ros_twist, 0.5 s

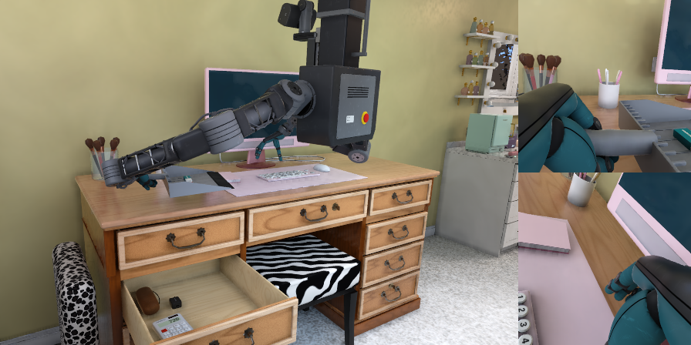R 440 -140 909, -4 13 -99, 86 51 3, 96, tips 15 -12 123, 21 106 124, 4 106 125, -13 107 122. L 379 540 909, 6 -74 -67, -89 27 -37, 0, tips 12 -40 121, 21 -44 123, 4 -47 122, -12 -43 119. Base. Camera -759 1232 1250, 66 -72 -22, -73 -68 3

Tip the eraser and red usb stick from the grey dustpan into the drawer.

right_twist: {linear: {x: 0.000, y: 0.000, z: 0.000}, angular: {x: 0.00, y: 0.00, z: 0.00}}
right_gripper: {position: 0.096}
right_thumb: {thumb_x: 0.000, thumb_y: 0.000, thumb_z: 0.000}
right_index: {index_x: 0.000, index_y: 0.000, index_z: 0.000}
right_middle: {middle_x: 0.000, middle_y: 0.000, middle_z: 0.000}
right_ring: {ring_x: 0.000, ring_y: 0.000, ring_z: 0.000}
left_twist: {linear: {x: -0.198, y: 0.059, z: -0.005}, angular: {x: 0.00, y: 0.01, z: 0.52}}
left_gripper: {position: 0.000}
left_thumb: {thumb_x: 0.000, thumb_y: 0.000, thumb_z: 0.000}
left_index: {index_x: 0.000, index_y: 0.000, index_z: 0.000}
left_middle: {middle_x: 0.000, middle_y: 0.000, middle_z: 0.000}
left_ring: {ring_x: 0.000, ring_y: 0.000, ring_z: 0.000}
cmd_vel: {linear: {x: 0.000, y: 0.000}, angular: {z: 0.000}}
